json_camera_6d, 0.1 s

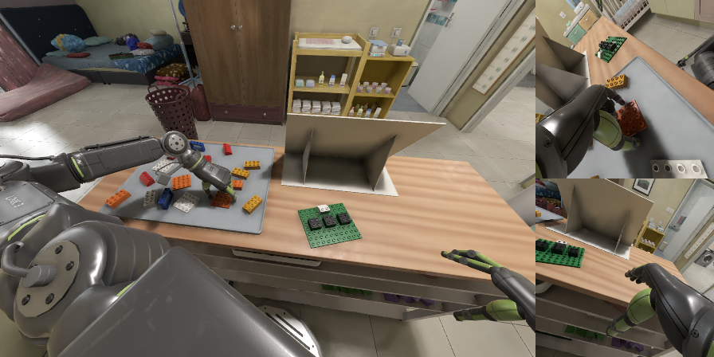R 405 228 386, -24 37 90, 24 -87 43, 96, tips 15 -12 123, 21 106 124, 4 106 125, -13 107 122, -28 104 102. L -156 65 608, 0 68 73, -98 -13 13, 49, tips 15 -3 125, 15 -91 125, 6 -44 74, -10 -40 66, -21 -39 60. Base. Head 33 47. Camera 510, 0 -68 -73
{"right": {"position": [0.405, 0.228, 0.386], "rotation": [-0.942, -0.315, -0.119, 0.238, -0.873, 0.426], "gripper": 0.096, "thumb": [0.015, -0.012, 0.123], "index": [0.021, 0.106, 0.124], "middle": [0.004, 0.106, 0.125], "ring": [-0.013, 0.107, 0.122], "little": [-0.028, 0.104, 0.102]}, "left": {"position": [-0.156, 0.065, 0.608], "rotation": [-0.185, 0.722, -0.667, -0.983, -0.134, 0.127], "gripper": 0.049, "thumb": [0.015, -0.003, 0.125], "index": [0.015, -0.091, 0.125], "middle": [0.006, -0.044, 0.074], "ring": [-0.010, -0.040, 0.066], "little": [-0.021, -0.039, 0.060]}, "base": [0.000, 0.000, 0.000], "head": [0.582, 0.819]}

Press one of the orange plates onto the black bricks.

{"right": {"position": [0.405, 0.228, 0.386], "rotation": [-0.941, -0.316, -0.119, 0.238, -0.872, 0.427], "gripper": 0.096, "thumb": [0.015, -0.012, 0.123], "index": [0.021, 0.106, 0.124], "middle": [0.004, 0.106, 0.125], "ring": [-0.013, 0.107, 0.122], "little": [-0.028, 0.104, 0.102]}, "left": {"position": [-0.156, 0.066, 0.609], "rotation": [-0.184, 0.722, -0.666, -0.983, -0.134, 0.126], "gripper": 0.045, "thumb": [0.015, -0.006, 0.121], "index": [0.015, -0.086, 0.118], "middle": [0.006, -0.044, 0.074], "ring": [-0.010, -0.040, 0.066], "little": [-0.021, -0.039, 0.059]}, "base": [0.000, 0.000, 0.000], "head": [0.582, 0.819]}
